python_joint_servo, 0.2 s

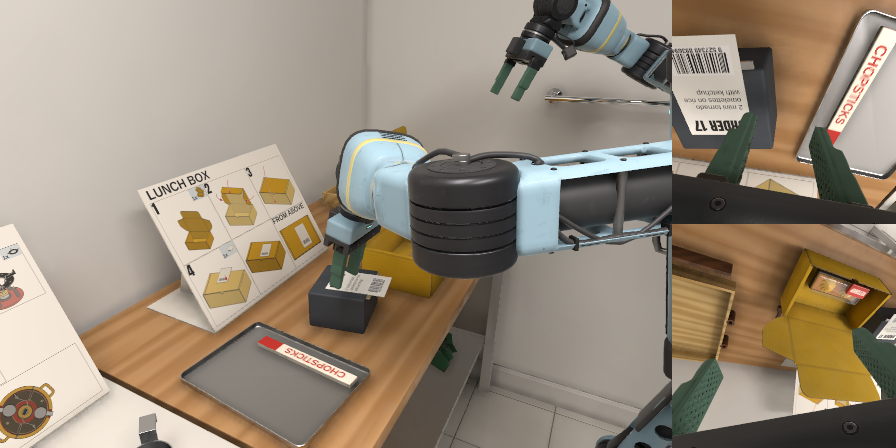R joints 114 64 -72 111 102 -90 10, 447 -288 1237, 33 27 -90, -64 77 0, 110. L joints 96 51 -92 98 76 -77 52, 523 286 986, 21 2 -98, -5 100 0, 46. Torso joints 502. Base. Camera 114 882 1381, 54 -75 -38, -82 -58 -2
right.servo_j([1.983, 1.125, -1.261, 1.933, 1.774, -1.567, 0.173])
right.gripper.move(0.110)
left.servo_j([1.677, 0.882, -1.606, 1.714, 1.323, -1.343, 0.913])
left.gripper.move(0.046)
torso.move(0.502)
base.move(0.000, 0.000, 0.000)

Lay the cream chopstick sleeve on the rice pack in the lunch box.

left.servo_j([1.669, 0.924, -1.583, 1.581, 1.394, -1.349, 0.700])
